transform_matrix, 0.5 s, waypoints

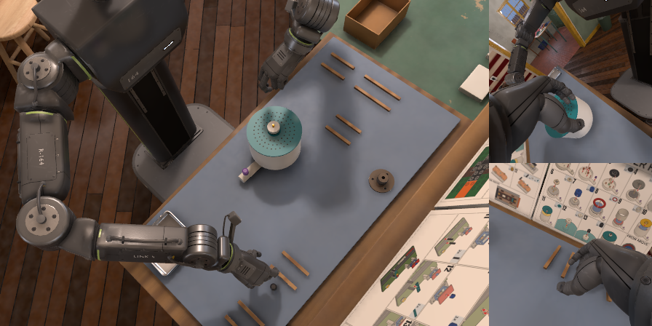R 632 -158 908, -1 37 -93, 100 0 -1, 24, tips 12 14 105, 12 65 105, 5 37 62, -8 34 55, -18 33 50. L 384 160 1039, 0 0 -100, 22 97 0, 38, tips 13 -14 104, 20 -64 105, 5 -64 105, -8 -34 55, -18 -33 50. Base. Camera 775 -229 1904, -33 20 -92, 72 69 -11
right matrix: -0.001 1.000 -0.010 0.632 0.929 0.005 0.370 -0.158 0.370 -0.009 -0.929 0.908; gripper: 0.024; thumb: 0.012 0.014 0.105; index: 0.012 0.065 0.105; middle: 0.005 0.037 0.062; ring: -0.008 0.034 0.055; little: -0.018 0.033 0.050
left matrix: -0.975 0.223 0.002 0.384 0.223 0.975 -0.001 0.160 -0.002 0.000 -1.000 1.039; gripper: 0.038; thumb: 0.013 -0.014 0.104; index: 0.020 -0.064 0.105; middle: 0.005 -0.064 0.105; ring: -0.008 -0.034 0.055; little: -0.018 -0.033 0.050
base: 0.000 0.000 0.000

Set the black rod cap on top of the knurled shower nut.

right matrix: 0.000 1.000 0.001 0.677 0.939 -0.001 0.343 -0.189 0.343 0.001 -0.939 0.901; gripper: 0.025; thumb: 0.013 0.013 0.105; ring: -0.009 0.034 0.055; little: -0.017 0.033 0.049
left matrix: -0.975 0.223 0.001 0.383 0.223 0.975 -0.001 0.160 -0.001 -0.001 -1.000 1.039; gripper: 0.039; thumb: 0.013 -0.013 0.105; middle: 0.005 -0.065 0.105
